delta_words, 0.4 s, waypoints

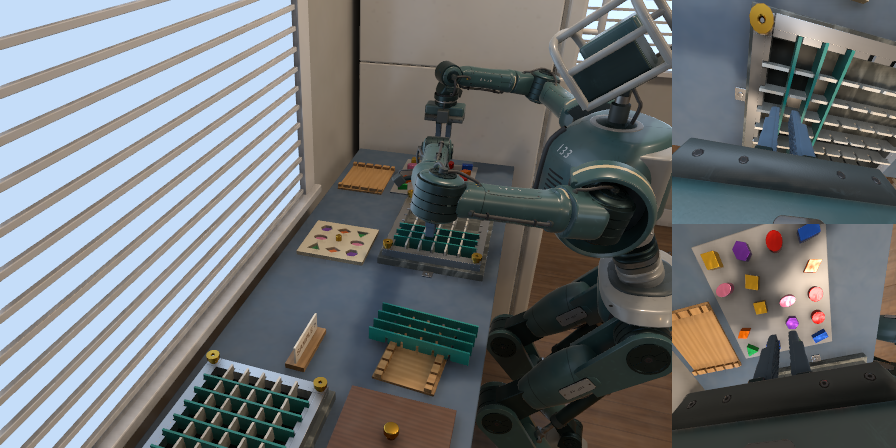R 311 659 1594, 0 100 0, 95 0 -32, 14. L 222 717 1186, 0 100 0, 33 0 94, 14. Base. Camera 799, -1 51 86, 100 1 0

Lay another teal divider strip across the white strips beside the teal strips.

R right 0 tipaway 0 L left 30 near 115 cw 1 B500500500
